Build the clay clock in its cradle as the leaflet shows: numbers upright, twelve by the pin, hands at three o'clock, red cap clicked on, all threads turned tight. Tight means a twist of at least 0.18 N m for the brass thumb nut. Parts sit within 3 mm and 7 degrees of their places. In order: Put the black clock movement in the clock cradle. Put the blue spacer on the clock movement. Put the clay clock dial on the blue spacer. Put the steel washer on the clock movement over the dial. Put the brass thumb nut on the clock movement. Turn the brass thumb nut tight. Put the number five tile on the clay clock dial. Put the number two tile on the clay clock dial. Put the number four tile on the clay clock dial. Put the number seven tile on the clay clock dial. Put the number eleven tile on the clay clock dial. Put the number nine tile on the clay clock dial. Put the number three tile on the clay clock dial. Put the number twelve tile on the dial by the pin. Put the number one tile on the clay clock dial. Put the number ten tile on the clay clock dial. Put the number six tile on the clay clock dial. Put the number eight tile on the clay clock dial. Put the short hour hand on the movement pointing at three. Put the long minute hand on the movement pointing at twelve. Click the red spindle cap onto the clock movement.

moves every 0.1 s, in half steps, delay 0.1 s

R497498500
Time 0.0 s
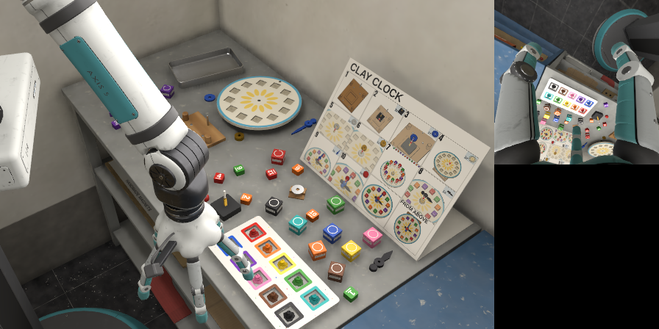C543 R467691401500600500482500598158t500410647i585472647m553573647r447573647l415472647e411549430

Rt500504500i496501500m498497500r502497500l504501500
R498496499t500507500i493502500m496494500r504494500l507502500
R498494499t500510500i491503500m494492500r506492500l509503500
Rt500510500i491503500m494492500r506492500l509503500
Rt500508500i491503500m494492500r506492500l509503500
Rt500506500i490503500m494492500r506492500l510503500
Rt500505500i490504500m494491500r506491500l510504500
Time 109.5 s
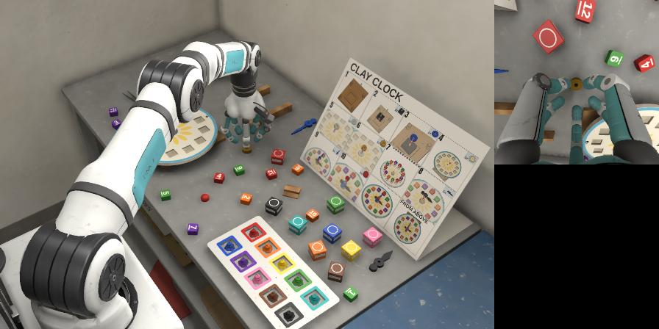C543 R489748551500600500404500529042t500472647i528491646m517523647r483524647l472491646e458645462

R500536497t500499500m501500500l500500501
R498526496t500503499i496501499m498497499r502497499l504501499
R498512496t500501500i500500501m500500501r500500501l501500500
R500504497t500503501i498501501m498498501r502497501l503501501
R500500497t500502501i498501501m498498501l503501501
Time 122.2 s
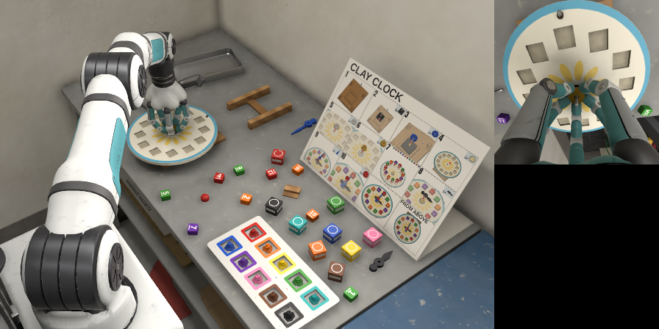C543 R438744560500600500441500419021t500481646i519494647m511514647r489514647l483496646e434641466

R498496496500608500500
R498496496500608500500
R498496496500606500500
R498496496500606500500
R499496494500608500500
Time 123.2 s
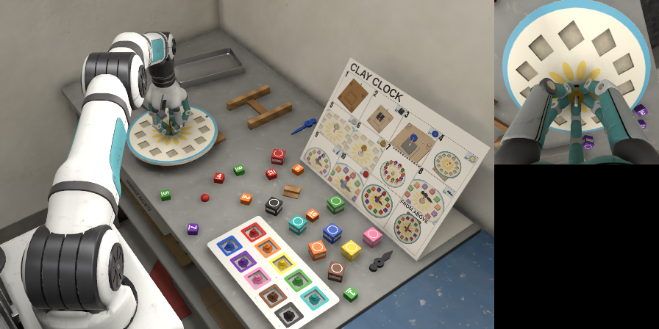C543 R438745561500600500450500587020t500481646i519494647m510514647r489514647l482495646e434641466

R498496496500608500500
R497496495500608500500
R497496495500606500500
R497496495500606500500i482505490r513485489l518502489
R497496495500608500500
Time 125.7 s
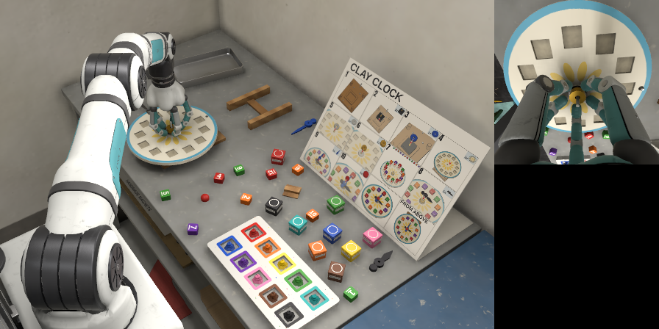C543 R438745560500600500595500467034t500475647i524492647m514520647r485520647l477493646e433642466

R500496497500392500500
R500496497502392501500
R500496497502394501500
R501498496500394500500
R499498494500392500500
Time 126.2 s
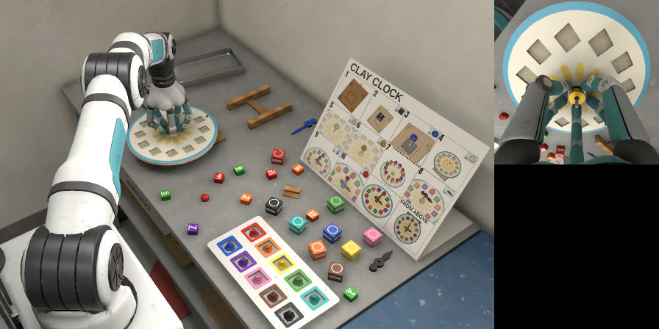C543 R438745561500600500579500561034t500475647i524492647m515520647r485520647l477493646e434641466

R498498496500392500500
R500496497500394500500
R500498497500394500500
R500496497500392500500
R500496497501392498500
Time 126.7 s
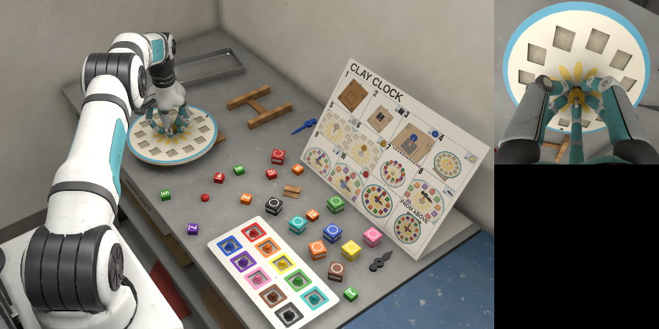C543 R438745560500600500492500600034t500475647i524492647m515520647r485520647l477493646e434641466

R500496497501394498500
R498498496500394500500
R498498496500392500500
R500498497500392500500
R500496497500394500500
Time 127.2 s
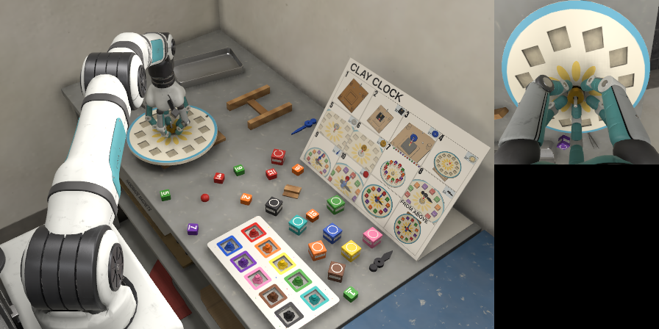C543 R438745560500600500412500548034t500475647i524492647m515520647r485520647l477493646e433641466

R500498497500394500500
R500496497500392500500
R501496496500392500500
R500496497500394500500
R500498497500394500500t500504500i497501500m498497500r502497500l502501500
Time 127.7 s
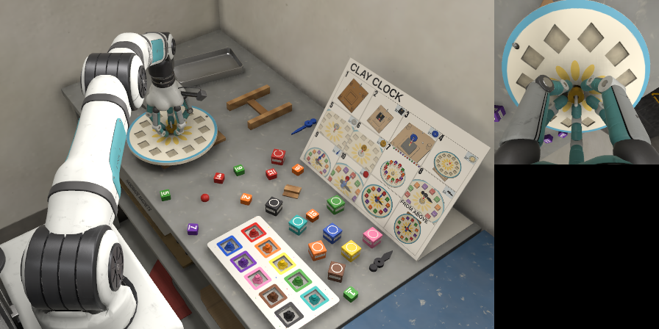C543 R438745560500600500412500453034t500475647i524492647m515520647r485520647l477493646e434641466

R498498496500392500500t500505500i495502500m497495500r503496500l504501500
R500498497502412501500t500505500r503496500
R500496497502454501500t500505500i495502500m497495500r503496500l504501501
Rt500500499i499500500m497495500r503496500l504501501
Rm499499499r501500499l505502500
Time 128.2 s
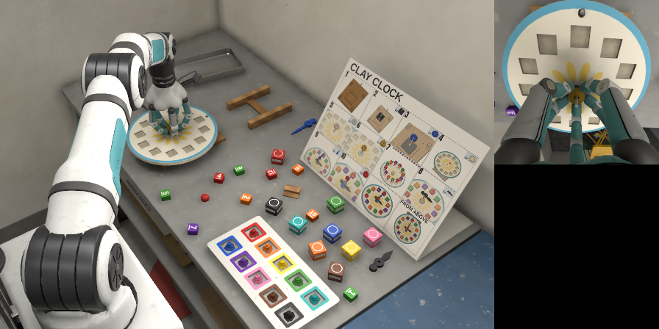C543 R438745561500600500472500404024t500480647i520494647m512516647r488516647l480494647e434641466

Rt500505498i495501498m497497498r503497498l503501498
R500498497501520498500t500510496i487504494m493491494r506492494l509503494
R500498497500562500500t500512495i484505492m491488492r508488493l512504492
R498498496500594500500m491488492r508488493l513503493
R498496496500606500500t500511495i484505492m490487492r509487493l514503493
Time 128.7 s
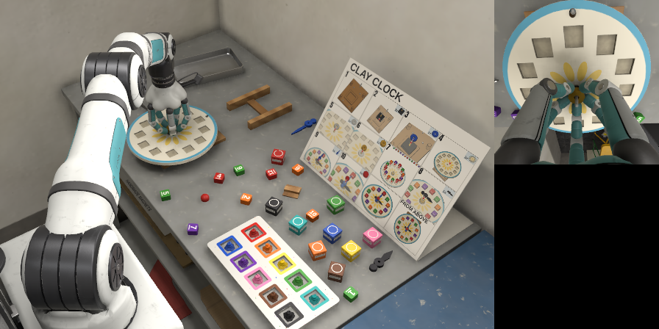C543 R438745561500600500453500411022t500481647i519494647m511515647r489515646l482495646e434641466

R498496496500606500500t500513494i482506490m489486490r510486491l516504491
R498496496500608500500t500514493i481507489m488485489r511485490l518504490
R498496496500608500500
R498496496500606500500
R499496494500606500500i482508489
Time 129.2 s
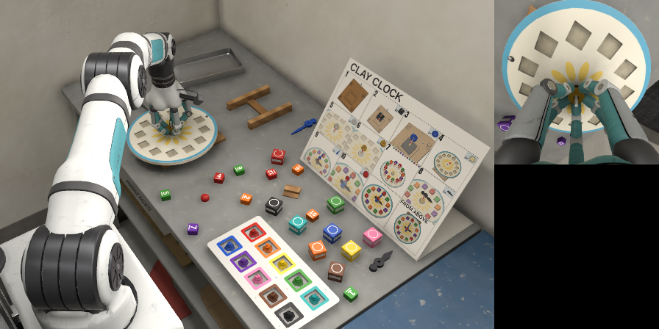C543 R438745561500600500401500490021t500481647i518494647m510514647r489515647l482495646e433641466

R499496494500608500500
R498498496500608500500
R498498496500608500500
R498496496500608500500
R498496496500606500500
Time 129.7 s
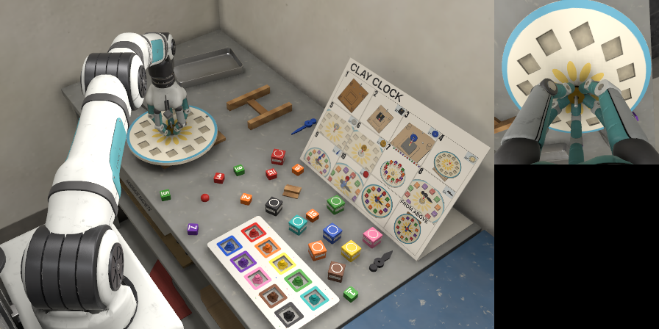C543 R438745561500600500437500578021t500481647i518494647m510514647r488515647l482495646e433641466

R499498494502606501500
R499498494502608501500
R498496496500608500500m490484489r513485489l518503490
R498498496500608500500
R497498495500608500500
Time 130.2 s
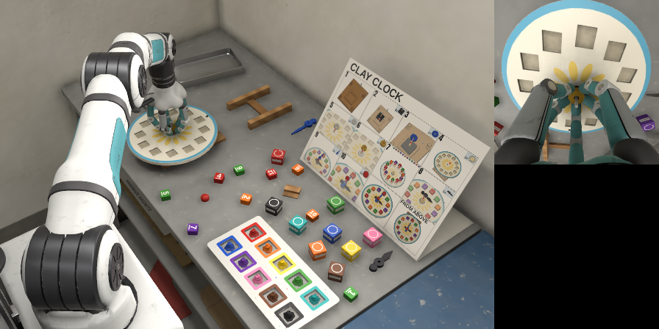C543 R438745561500600500530500595021t500481647i518495647m510514647r488515647l482495646e433641466

R497496495500606500500
R498498496500606500500
R498498496502608501500
R498496496502608501500
R498496496500606500500
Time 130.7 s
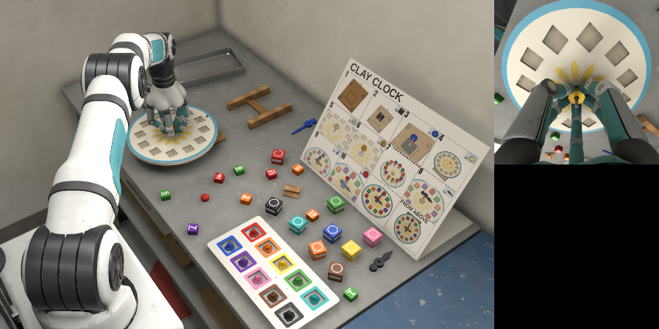C543 R439745561500600500596500527021t500481647i518495647m511514647r489515647l482495646e434641466

R498498496500606500500
R497498498500608500500t500509496i487505493m492489493r508490493l512501494
R497496498500608500500t500502499i497501499m498497499r502497499l503500499
R498498496500608500500t500499500i501500500m500501500r499500500l499500500
R498498496503608500500r499500500
